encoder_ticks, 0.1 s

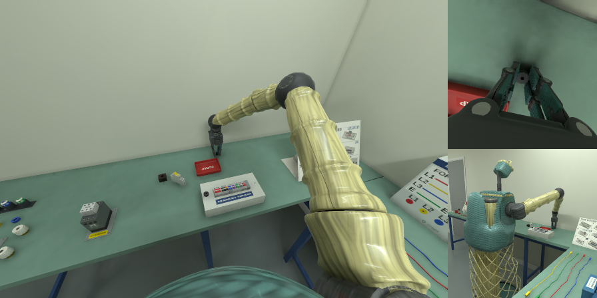R joints 112 21 34 76 -51 -55 32, 896 -210 24, -1 0 -100, -3 -100 0, 21. Torso joints 674. Base. Camera 133 -26 675, 75 -23 -62, -30 -96 0
3323,2290,2433,2910,1471,1428,2414,21,674,0,0,2048

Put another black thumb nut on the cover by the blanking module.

3326,2292,2435,2911,1469,1424,2414,12,675,0,0,2048
